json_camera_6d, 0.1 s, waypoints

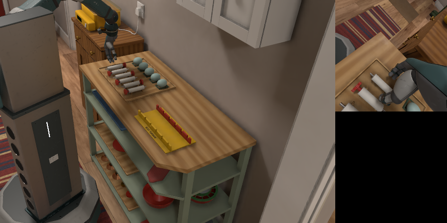R -308 -296 1929, 28 96 7, -47 7 88, 55, tips 15 12 125, 21 82 126, 4 81 126. Base. Camera 976, 6 -81 -59
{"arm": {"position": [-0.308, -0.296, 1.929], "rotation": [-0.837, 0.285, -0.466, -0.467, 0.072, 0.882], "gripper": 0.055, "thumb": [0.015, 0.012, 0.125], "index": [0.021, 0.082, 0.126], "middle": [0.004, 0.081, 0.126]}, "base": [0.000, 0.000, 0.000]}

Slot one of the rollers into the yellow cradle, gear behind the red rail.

{"arm": {"position": [-0.304, -0.262, 1.943], "rotation": [-0.848, 0.273, -0.454, -0.453, 0.068, 0.889], "gripper": 0.021, "thumb": [0.015, 0.028, 0.125], "index": [0.021, 0.062, 0.126], "middle": [0.004, 0.062, 0.126]}, "base": [0.000, 0.000, 0.000]}
